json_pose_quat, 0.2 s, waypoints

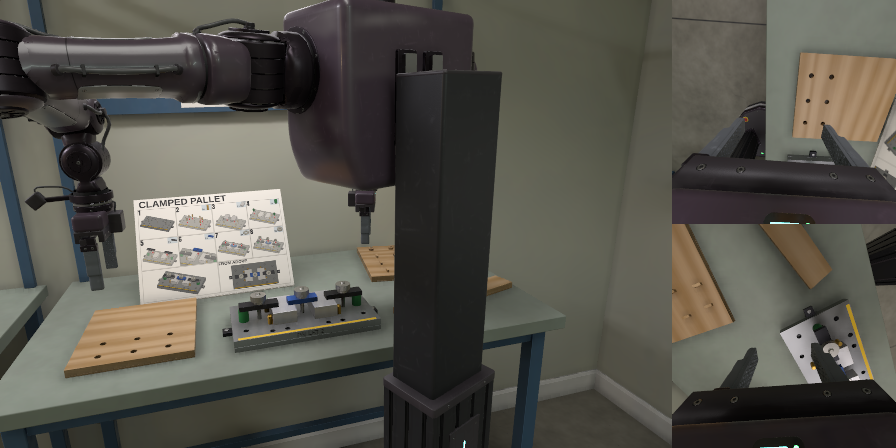R 296 -197 188, 0 0 -100, -71 70 0, 70. L 346 409 227, 0 0 -100, 91 -41 0, 102. Base. Camera -537 547 525, 76 -59 -27, -62 -79 -2
{"right": {"position": [0.296, -0.197, 0.188], "rotation": [0.003, -0.385, 0.923, 0.001], "gripper": 0.070}, "left": {"position": [0.346, 0.409, 0.227], "rotation": [0.001, -0.838, -0.545, 0.000], "gripper": 0.102}, "base": [0.000, 0.000, 0.000]}

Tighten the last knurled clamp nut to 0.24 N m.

{"right": {"position": [0.302, -0.215, 0.187], "rotation": [-0.001, -0.384, 0.923, -0.001]}, "left": {"position": [0.346, 0.410, 0.227], "rotation": [0.002, -0.838, -0.546, 0.000]}}
